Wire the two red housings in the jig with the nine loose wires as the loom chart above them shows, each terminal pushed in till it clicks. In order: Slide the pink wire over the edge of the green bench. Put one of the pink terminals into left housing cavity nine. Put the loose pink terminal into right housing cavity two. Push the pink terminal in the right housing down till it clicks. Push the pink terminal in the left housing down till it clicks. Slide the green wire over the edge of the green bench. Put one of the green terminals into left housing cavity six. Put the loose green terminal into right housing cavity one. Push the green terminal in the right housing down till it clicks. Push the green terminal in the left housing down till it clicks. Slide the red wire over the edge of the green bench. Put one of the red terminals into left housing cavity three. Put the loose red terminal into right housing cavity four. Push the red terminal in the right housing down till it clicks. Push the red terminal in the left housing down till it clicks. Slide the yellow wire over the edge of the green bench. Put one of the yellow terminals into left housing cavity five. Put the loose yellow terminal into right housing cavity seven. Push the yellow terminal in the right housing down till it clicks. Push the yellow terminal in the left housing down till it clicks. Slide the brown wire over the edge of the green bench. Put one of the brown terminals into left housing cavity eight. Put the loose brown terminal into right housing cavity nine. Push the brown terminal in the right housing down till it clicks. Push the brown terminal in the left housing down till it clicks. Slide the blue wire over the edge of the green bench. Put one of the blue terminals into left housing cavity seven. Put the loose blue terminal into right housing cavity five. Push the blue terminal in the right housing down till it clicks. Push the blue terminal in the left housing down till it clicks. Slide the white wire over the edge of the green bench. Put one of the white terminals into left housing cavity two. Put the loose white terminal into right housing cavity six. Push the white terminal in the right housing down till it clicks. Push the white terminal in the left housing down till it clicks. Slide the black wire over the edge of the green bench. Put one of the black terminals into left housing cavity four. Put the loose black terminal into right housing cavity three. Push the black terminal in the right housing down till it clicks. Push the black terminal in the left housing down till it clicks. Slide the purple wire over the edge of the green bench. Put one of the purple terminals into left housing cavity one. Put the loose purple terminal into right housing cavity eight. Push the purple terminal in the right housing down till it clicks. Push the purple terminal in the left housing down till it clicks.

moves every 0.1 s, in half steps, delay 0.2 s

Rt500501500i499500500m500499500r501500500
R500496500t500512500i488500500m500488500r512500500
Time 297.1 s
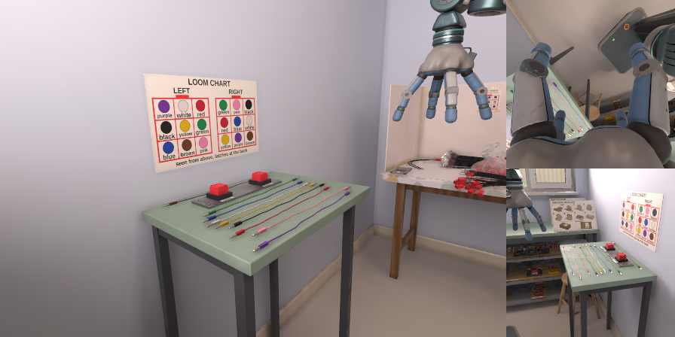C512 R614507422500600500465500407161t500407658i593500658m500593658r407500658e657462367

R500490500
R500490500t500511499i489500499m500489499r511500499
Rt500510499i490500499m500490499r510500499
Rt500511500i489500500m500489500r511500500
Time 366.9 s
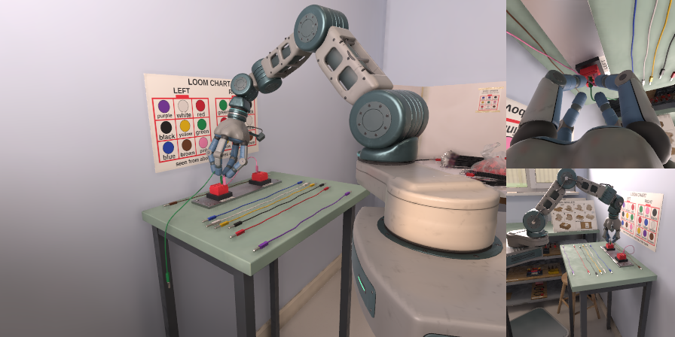C512 R474544452470593479471471409028t500477657i524500658m500524658r476500658e540456422

R500498500
R500482500
R500462500500502500500
R500442494500506500500
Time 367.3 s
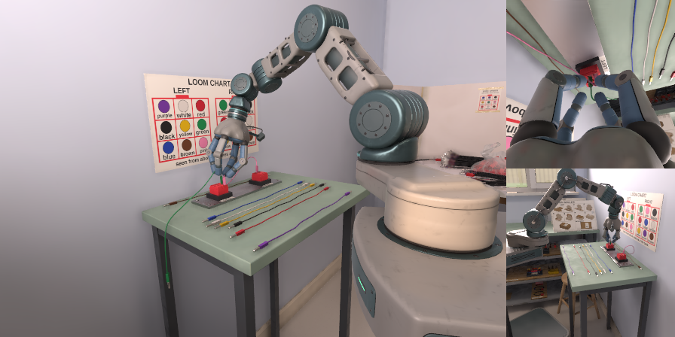C512 R474543452471593479471471409028t500477657i524500658m500524658r476500658e540456422

R496434482501514502500
R479450454501536502500
R464474426503558503500
R459490413505568502500
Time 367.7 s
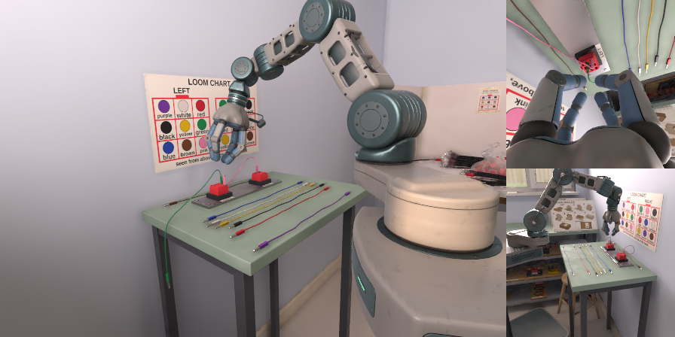C512 R472531448467593484458471414028t500477658i524500658m500524658r476500658e543450415

R462494414506570504500
R459500417506570504500
R458506420505570502500e494488443
R454510423505570502500
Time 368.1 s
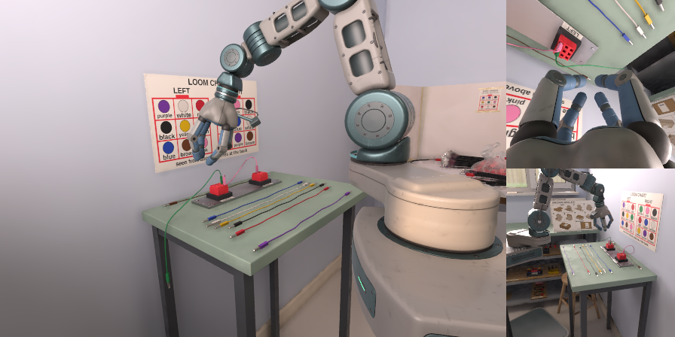C512 R463530430462592507422471445028t500477658i524500658m500524658r476500658e547442395

R455516429506570504500
R450524435505570502500
R449528438505570502500
R451532441507572502500
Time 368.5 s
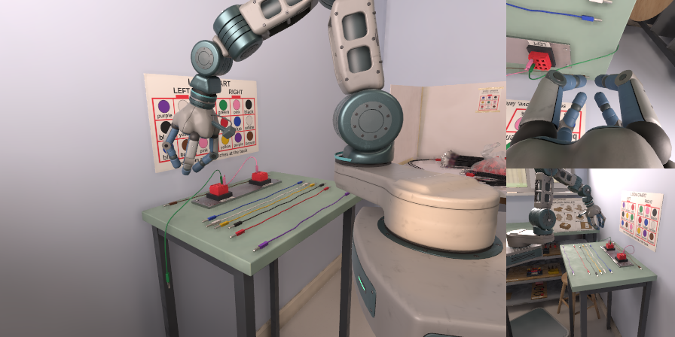C512 R453533415469591528405470490028t500477658i524500658m500524658r476500658e536442386

R452536445507572502500
R452542450505570502500
R455550453505570502500
R459562458507570502500
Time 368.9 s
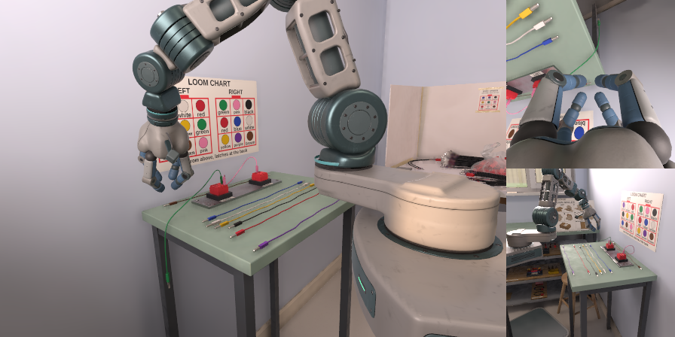C512 R443541404487589544413468538028t500477658i524500658m500524658r476500658e511447374

R465574462507568502500
R473588472506564500500
R480596482504560500500
R488602490504556500500
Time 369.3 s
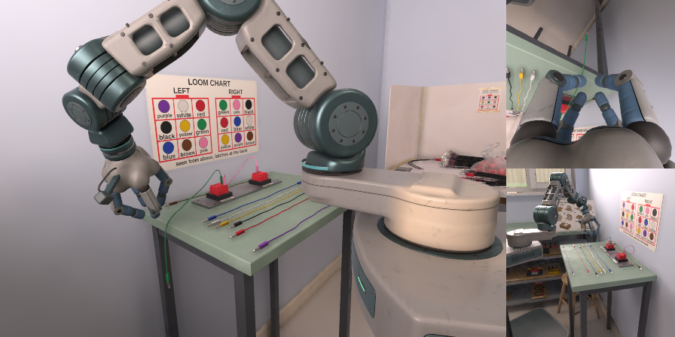C512 R436556396511587549443465574028t500477657i524500658m500524658r476500658e485462362

R493598494504550500500e433596493
R495578498504538499500
R497554499502524499500
R497526499501512502500
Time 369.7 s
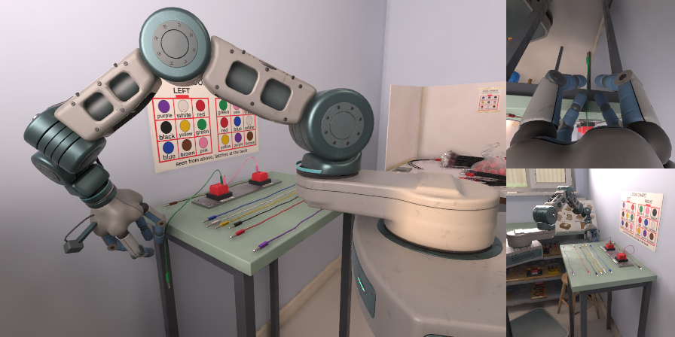C512 R434576394529585544473463589028t500477658i524500658m500524658r476500658e470482359

R500508500
hold
hold
hold
